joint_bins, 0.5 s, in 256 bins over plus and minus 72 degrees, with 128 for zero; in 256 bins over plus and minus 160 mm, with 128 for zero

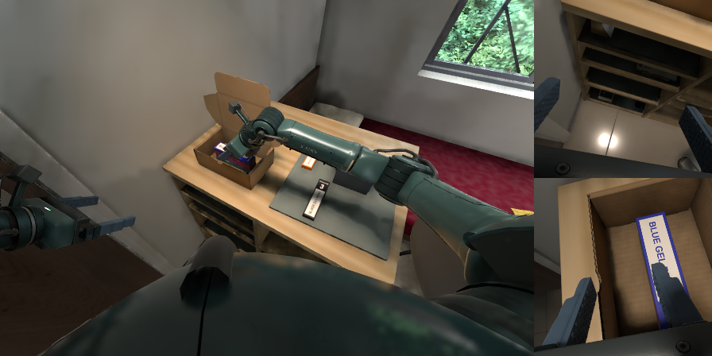R joints 55 22 -63 83 -127 54 5, 591 2 105, 47 50 -73, 74 -68 1, 52. L joints -11 45 13 129 -115 71 -16, 409 278 144, 56 -43 -71, -61 -79 0, 110. Torso joints 397. Base. Head -12 50. Camera 104 -16 540, 63 -13 -77, -21 -98 0

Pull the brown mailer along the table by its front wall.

126 129 127 136 123 132 136 120 128 128 128 128 128 128 128 255 128 128 128 128 128 128
